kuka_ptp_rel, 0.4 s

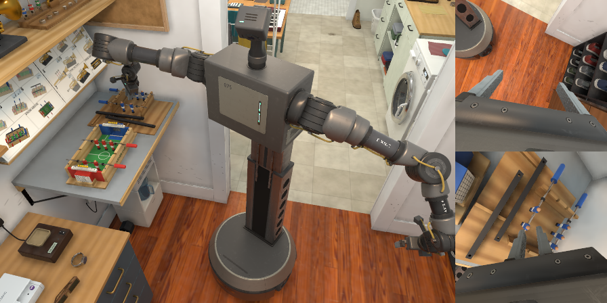R joints 111 53 107 104 45 -18 -50, 105 -786 1091, 2 -40 -91, -28 -88 38, 22. L joints -56 66 14 59 -69 -1 -99, -67 710 902, -41 -17 -90, -54 84 9, 110. Torso joints 941. Base. Camera 893 562 2074, -55 -46 -70, -63 78 -2

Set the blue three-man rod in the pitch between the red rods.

R: PTP_REL {A1 4.60, A2 5.09, A3 -3.24, A4 -2.97, A5 -1.23, A6 1.29, A7 13.31}
L: PTP_REL {A1 -0.30, A2 0.04, A3 0.29, A4 0.23, A5 -0.05, A6 0.00, A7 0.13}
